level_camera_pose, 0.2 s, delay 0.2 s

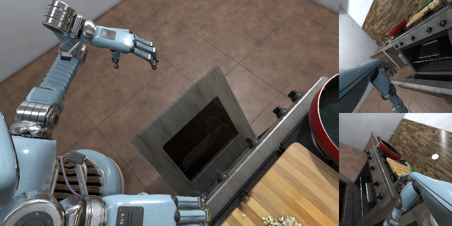R -39 453 -16, 0 100 0, 100 0 -3, 108, tips 16 23 126, 25 155 127, 7 155 127, -11 156 122, -28 156 103. L -163 533 416, 0 100 0, -100 0 3, 108, tips 16 -23 126, 25 -155 127, 6 -155 127, -11 -156 122, -28 -156 103. Camera 1373, -8 91 40, 100 8 0
R490613246500600500600500497108t500500500i500500500m500500500r500500500l500500500 L459633354500600500400500503108t500500500i500500500m500500500r500500500l500500500

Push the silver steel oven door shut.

L464653358500600499400500492108
